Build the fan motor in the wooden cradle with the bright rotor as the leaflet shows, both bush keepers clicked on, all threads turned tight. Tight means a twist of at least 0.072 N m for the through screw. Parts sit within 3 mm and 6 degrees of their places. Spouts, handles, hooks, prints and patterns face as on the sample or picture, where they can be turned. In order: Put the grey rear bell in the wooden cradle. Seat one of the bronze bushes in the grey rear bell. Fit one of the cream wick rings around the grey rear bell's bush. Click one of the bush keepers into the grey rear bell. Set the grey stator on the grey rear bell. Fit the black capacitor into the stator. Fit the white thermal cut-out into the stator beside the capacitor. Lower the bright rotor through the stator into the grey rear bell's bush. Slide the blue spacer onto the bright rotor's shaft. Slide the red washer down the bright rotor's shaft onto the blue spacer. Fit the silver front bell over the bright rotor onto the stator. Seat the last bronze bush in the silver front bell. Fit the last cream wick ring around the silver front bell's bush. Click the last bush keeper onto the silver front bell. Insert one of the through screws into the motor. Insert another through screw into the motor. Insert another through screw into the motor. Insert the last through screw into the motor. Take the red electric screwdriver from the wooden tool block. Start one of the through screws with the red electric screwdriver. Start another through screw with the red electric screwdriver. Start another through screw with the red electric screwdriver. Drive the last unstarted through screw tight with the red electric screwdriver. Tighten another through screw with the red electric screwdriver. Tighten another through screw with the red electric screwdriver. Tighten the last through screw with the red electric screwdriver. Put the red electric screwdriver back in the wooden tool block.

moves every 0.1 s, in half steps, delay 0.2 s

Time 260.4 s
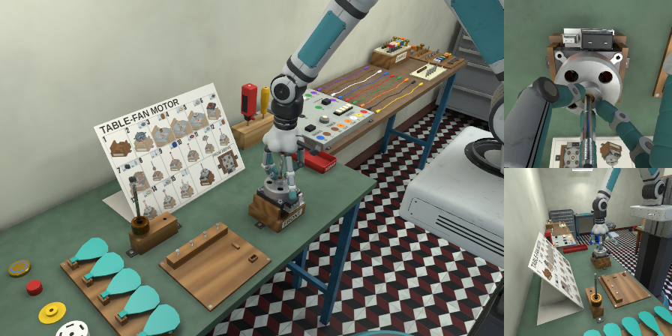C535 R524654470500600500401500512018t500483647i613463629m510514647r490513647l389464631e575508441

Rt500503499m499498499r501498499
Rt500508496i498501502m496495497r503495497l501501501
Rt500513493i495502505m493491494r506491494l505502504
Rt500512492i493502506m494491494r506491494l507502506
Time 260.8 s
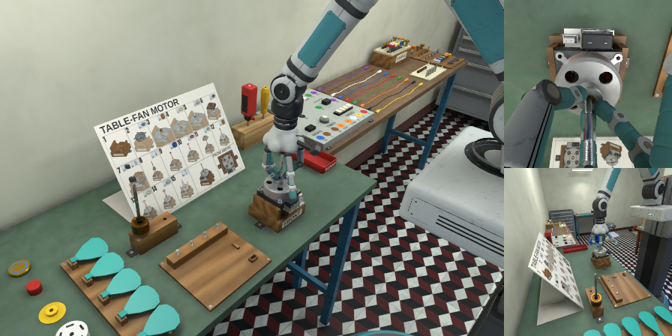C535 R524654470500600500401500512012t500486646i613463629m508512646r492511646l388463630e575508441

Rt500511494i493502506m495493496r505493496l507502506
R500500500t500510494i494502505r504494496l504501503
R500502500i494502505m495494496r504495496l503501502
R500508500t500498501i507497493m502503502r498504502l490497491
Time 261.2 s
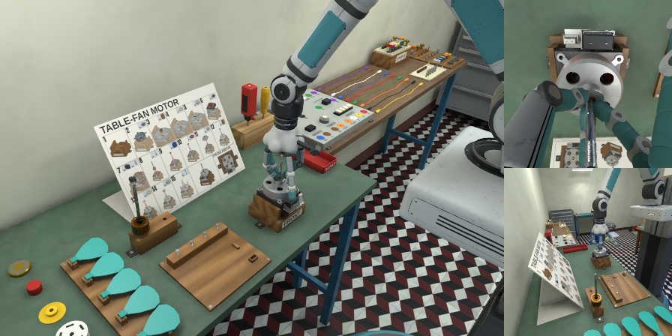C535 R524654470501600500401501512007t500487645i606466635m507509645r494508644l397466638e575508441

R502514501i509497492r498504503
R503516499t500499501m502504503r497505504
R503520499r497505504
R503524499t500500501m503505504r497506504
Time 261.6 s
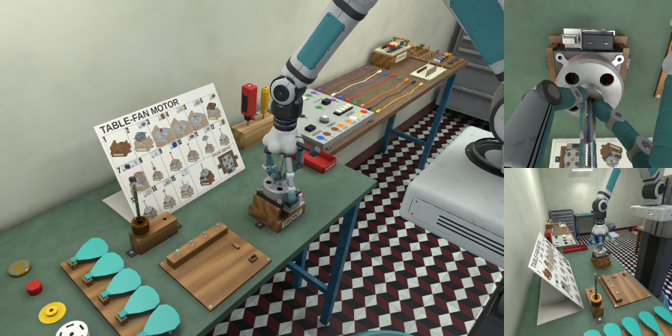C535 R524655470500600500401500512008t500486646i610464632m507509644r493509644l390464632e574508441

R503528499m503506504
Rm503507504r496507504
Rt500500501m504507505r496508505
R501520498m504508505r495508505
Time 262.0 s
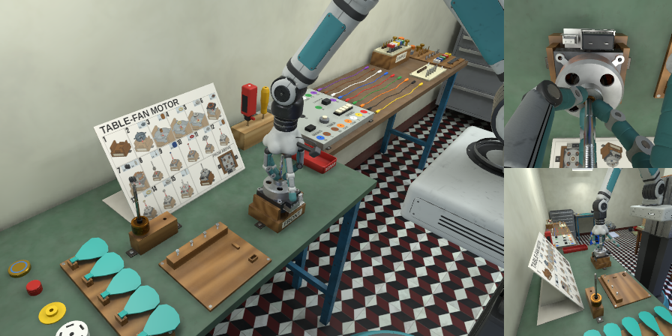C535 R524655470500600500401500512008t500486646i612463630m507509645r493509645l388464629e574509442

R501512498r495509505
R503506499m505509505r495509505
R503500499m505509505r494510505
Rm505509505
Rr495509505
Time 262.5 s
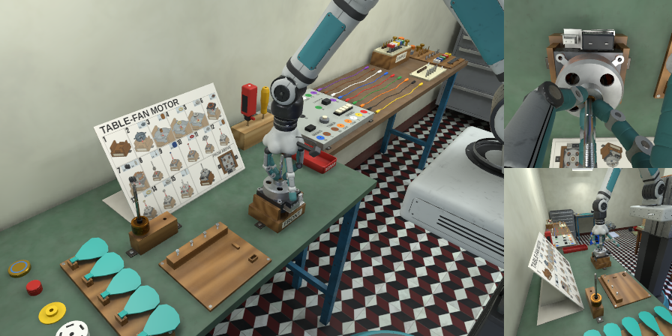C535 R524655470500600500401500512009t500486647i612463629m507509646r493510646l387464629e574508441

Rm505508504
Rr496507504
R502498501t500500499
Rm504506503
Rr497505502
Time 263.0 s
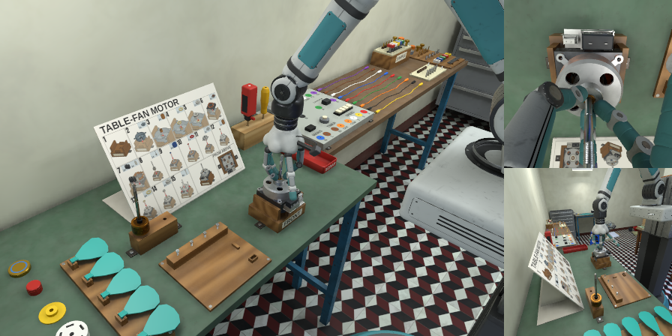C535 R524654470500600500401500512014t500486647i612463629m509513648r491512648l387464629e575508441

Rm498496498r502496498
Rm496494496r504494496
hold
R503500499t500497501m500499498r500499498
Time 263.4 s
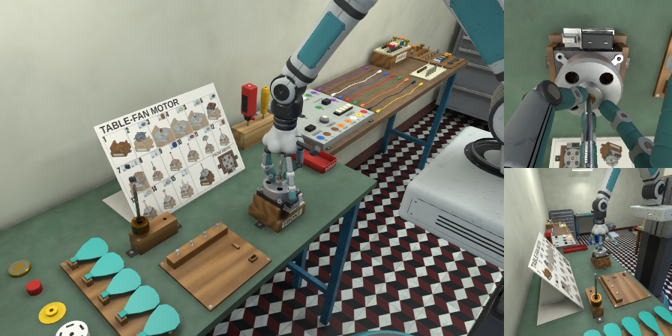C535 R524654470500600500401500512022t500486646i612463629m512518650r488518650l387464629e575508441

R503502499t500494500m502503499r498503499
hold
Rm502503500r497504500
Rt500499500
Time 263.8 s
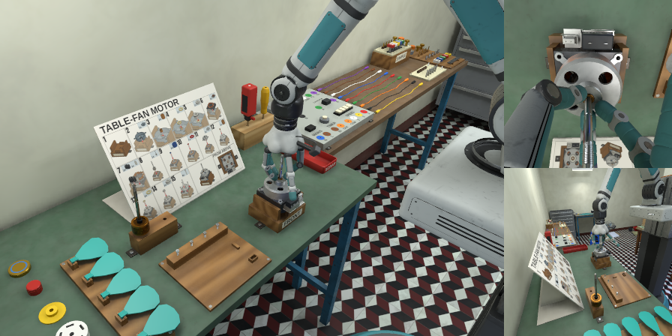C535 R524654470500600500401500512017t500483647i612463629m509513646r491513646l387464629e575508441

Rr499501500
hold
Rr500499500
R503492499
R503484499
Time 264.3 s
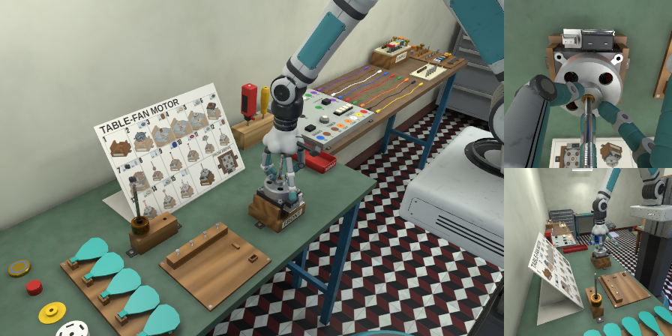C535 R524655470500600500401500512024t500480646i612463629m511516646r488517646l387464629e575508441

R503484499
hold
hold
hold
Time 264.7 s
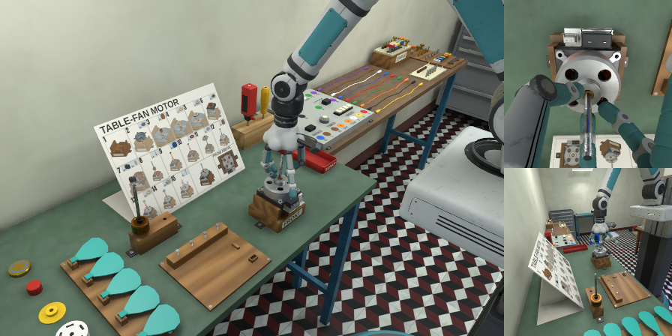C535 R524652470500600500401500512024t500480646i612463629m511516646r488516646l387464629e576507440

Rt500496502i499500501m503504502r497504502l501500501
Rt500478506i492503506m514518506r487518506l508503507
Rt500455506i482506513m528538506r472539506l518506513
Rt500441500i476508515m536549500r464549500l524508516
Rt500453495i480506511m530541494r470542494l520506512
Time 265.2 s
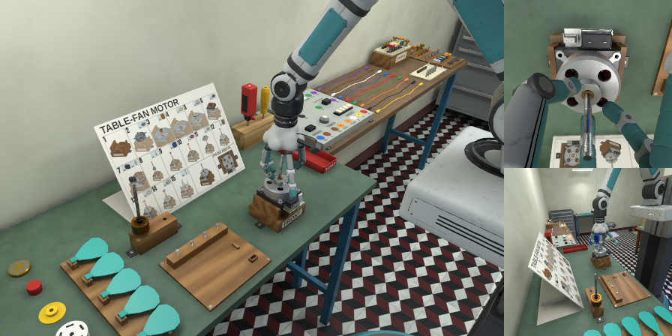C535 R524652470500600500401500512046t500468651i608465633m518525650r482525650l391465632e576507440

Rt500470493m518525493r482525493
hold
Rt500495498i498501501
hold
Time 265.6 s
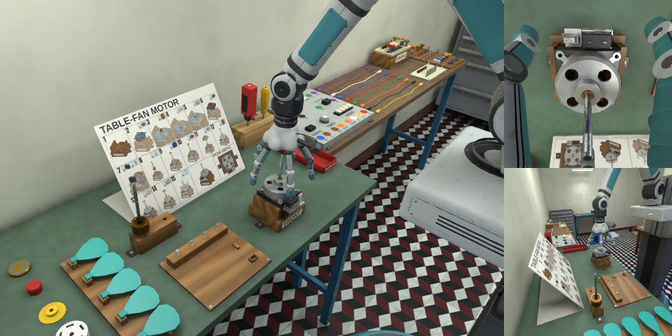C535 R524652470500600500401500512158t500413648i587472646m551570648r449570648l413471646e576507440

Rt500501500i499501500l501501500
R502482501t500509500i495502500m498498499r502497499l505502500
R502456501t500513500i492502500m496495500r504494500l508503500
R492440493502504501500t500511500i490503500m494492500r506492500l509503500
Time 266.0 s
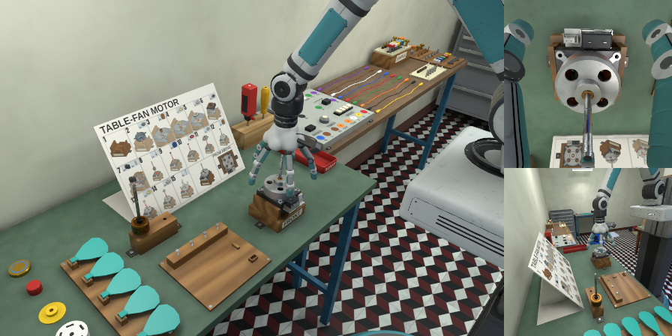C535 R524652470500600500401500512158t500411646i585473646m552572647r447572647l414472647e576507440

R474436482500508500500t500508500i490503500m494491500r506492500l510503500
R450468470500516500500t500505500i490503500m494491500r506492500l510503500
R432516462500524500500t500504500i490503500m494491500r506492500l510503500
R423552457500526500500t500504500i489504500m494491500r506491500l510503500
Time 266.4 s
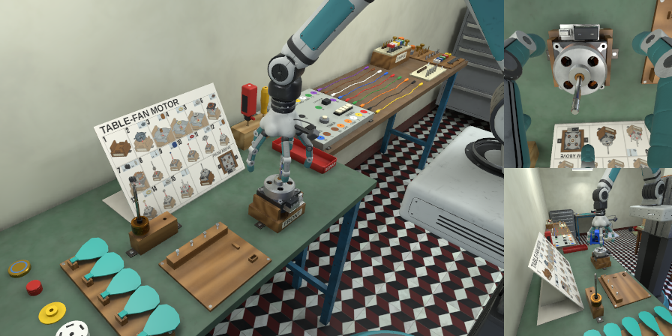C535 R520640467500600500401500516138t500425647i573476647m545563647r454563647l426476647e580502436

R423560457499526502500t500505500i489504500m494491500r506491500l510503500
R426560456499526502500t500506500i489504500m494491500r506491500l510503500
R428560457499526502500t500507500i489504500m493491500r507491500l510503500
R428560457501524503500t500508500i489504500m493491500r507491500l511504500
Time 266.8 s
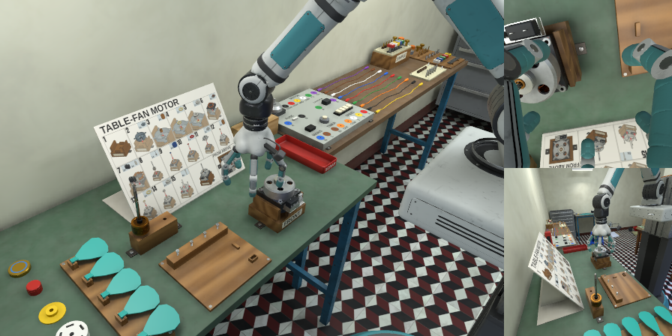C535 R503651458501600500406501535118t500430647i561480646m539552647r461553647l438480647e568511434

R429558460501522503500t500508500i488504500m493491500r507491500l511504500
R440548464499520502500t500509500i489503500m493491500r507491500l511504500
R455536473499516502500t500509500i489503500m493491500r507491500l511504500
R474520485501510503500t500509500i489503500m493490500r507490500l511504500
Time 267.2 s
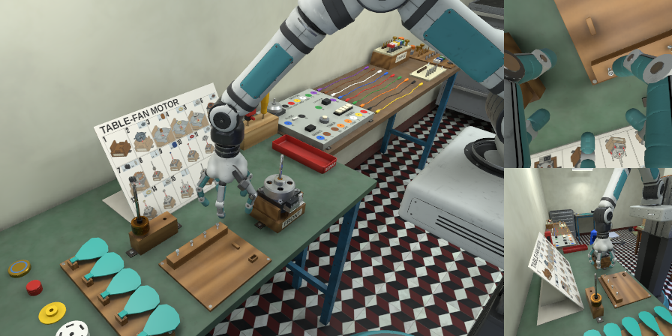C535 R487664449500600500414500551094t500439647i548485647m531542647r469543647l450484647e555524431

Rt500510500i489504500m493490500r507490500l512504500
R501498498t500510500i489504500m493490500r507490500l512503500
Rt500511500i489504500m493490500r507490500l512503500
Rt500511500i488504500m493490500r507490500l512504500
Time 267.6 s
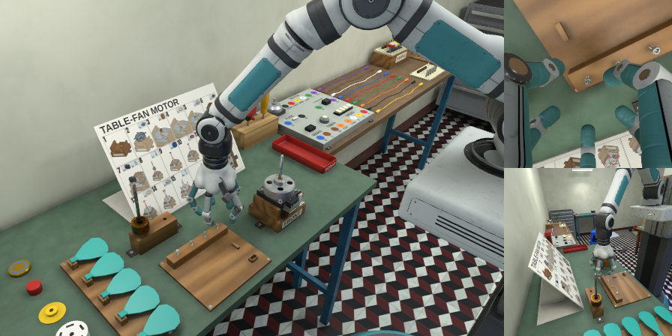C535 R482668446500600500417500556069t500451647i536488647m523531647r477532647l462488647e551531430

Rt500512500i488504500m492490500r507490500l512504500
Rt500512499i488504499m492490499r508490499l512504499
Rt500512499i494502499m496494499r504494499l507502499
R503500499t500511500i495502500m496494499r504495499l506502499
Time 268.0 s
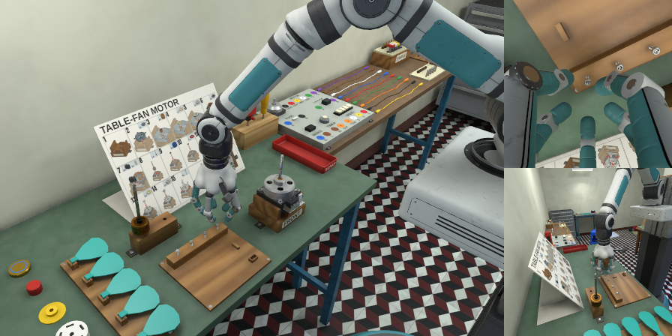C535 R482668446500600500417499556041t500465647i523493647m515520648r485521647l476492647e551531430

R503502499t500511500m498497500r503496500l504501500
R503504499t500504500i499500499m499498499r501498499l502501499
R504504498t500503498i492502497m495494497r505493497l508503497
R504504498t500501500i499500500m500499500r501499500l501500500
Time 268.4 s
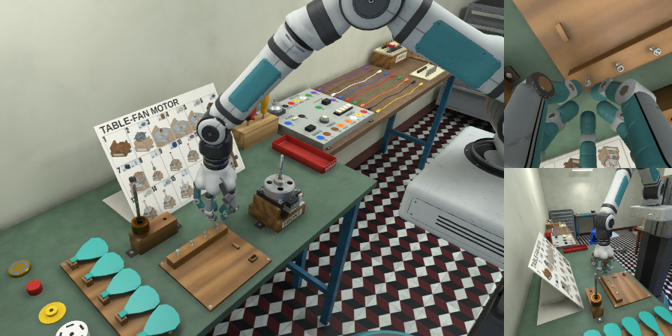C535 R482669446500600500417499556022t500478647i517495647m510514647r489515647l483494647e551531430

R504504498t500504501r500500501l500500501
R504506498t500503501
R504506498t500500499i501500500m500501500r500501500l500501500
R504504498t500502500i501500500m500501500r500501500l499500500
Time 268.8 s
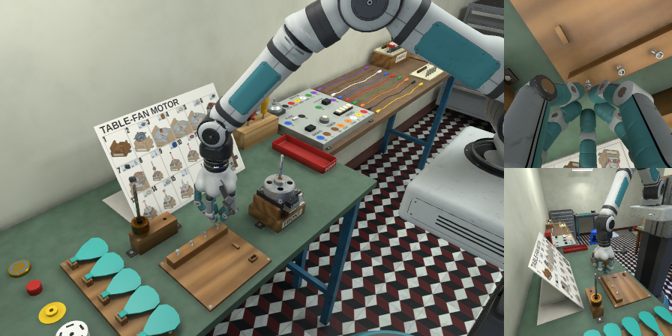C535 R482670445500600500417499556017t500481647i515495646m509512646r491512646l485495646e550532429

R504504498
R504504498
R504504498
R504504498
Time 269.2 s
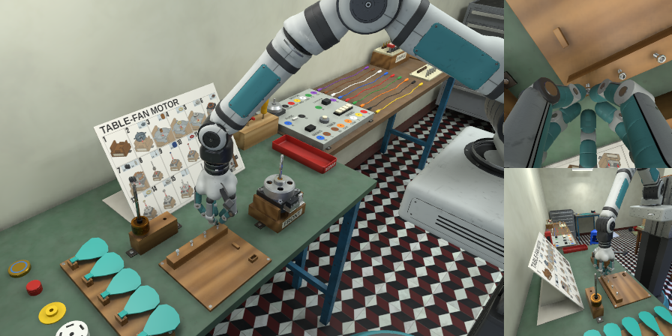C535 R483672445500600500417499556017t500483647i516495646m509513646r491513646l484495646e550533429

R504506498
R504508498
R503512499
R503516499
